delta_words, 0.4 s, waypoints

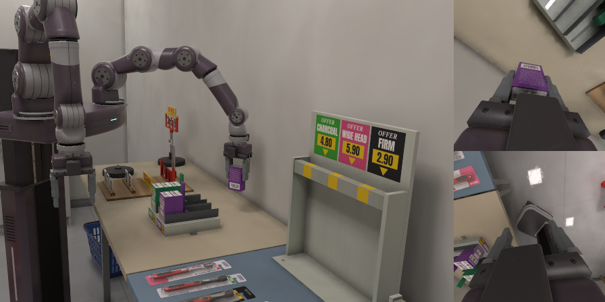R -390 374 1052, 0 100 1, -91 0 -41, 79. L 51 422 1500, 1 100 0, -84 1 54, 59. Base. Camera 570, 1 21 98, 100 -3 0

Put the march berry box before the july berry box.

R right 0 L left 46 up 74 near 32 ccw 20 tipleft 1 close 2 B500500500
